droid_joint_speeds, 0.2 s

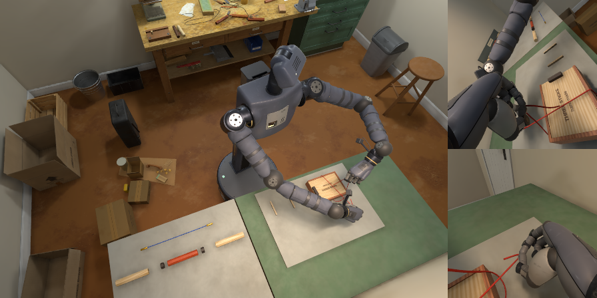R joints 62 -8 -59 36 85 -46 2, 629 186 926, -34 54 -77, 85 53 0, 0, tips 17 42 107, 19 51 108, 6 45 63, -10 43 56, -22 42 51. L joints 55 58 -51 100 107 -63 -59, 524 197 1026, 19 -19 -96, -7 98 -20, 0, tips 17 -39 107, 19 -49 108, 6 -45 62, -10 -43 56, -22 -42 51. Torso joints 744. Base. Camera 647 -580 2170, -44 23 -87, 47 88 0

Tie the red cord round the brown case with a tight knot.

[-0.01, 0.03, -0.01, 0.05, -0.01, 0.00, 0.03, 1.00, 0.000, 0.000, 0.000, 0.000, 0.000, 0.000, 0.000, 0.000, 0.000, 0.000, 0.000, 0.000, 0.000, 0.000, 0.000, 0.04, -0.13, -0.09, 0.35, -0.31, 0.16, 0.50, 1.00, 0.000, 0.000, 0.000, 0.000, 0.000, 0.000, 0.000, 0.000, 0.000, 0.000, 0.000, 0.000, 0.000, 0.000, 0.000, 0.000, 0.000, 0.000, 0.00]
